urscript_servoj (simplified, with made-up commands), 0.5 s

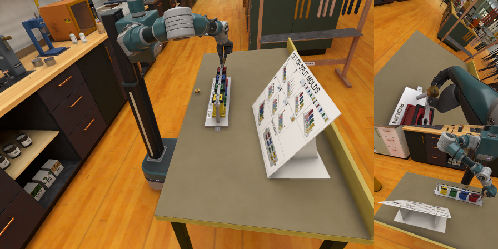R joints 110 29 -116 110 110 -33 -13, 447 75 986, -1 0 -100, 13 99 0, 24, tips 15 26 124, 24 66 125, 7 65 125, -10 41 57, -22 41 51. Torso joints 691. Base. Camera 592 -1074 1481, -27 73 -62, 96 23 -14
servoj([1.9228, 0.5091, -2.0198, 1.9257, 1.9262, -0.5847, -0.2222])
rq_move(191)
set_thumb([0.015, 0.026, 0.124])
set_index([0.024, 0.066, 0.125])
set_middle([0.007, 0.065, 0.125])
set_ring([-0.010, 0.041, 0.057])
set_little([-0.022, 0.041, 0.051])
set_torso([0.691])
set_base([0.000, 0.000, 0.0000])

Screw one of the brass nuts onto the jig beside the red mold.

servoj([2.0123, 0.4719, -2.0769, 2.1010, 1.2138, -0.6654, 0.9585])
rq_move(230)
set_thumb([0.018, 0.044, 0.120])
set_index([0.023, 0.057, 0.123])
set_middle([0.006, 0.056, 0.122])
set_ring([-0.010, 0.043, 0.056])
set_little([-0.021, 0.041, 0.051])
set_torso([0.689])
set_base([0.000, 0.000, -0.0001])
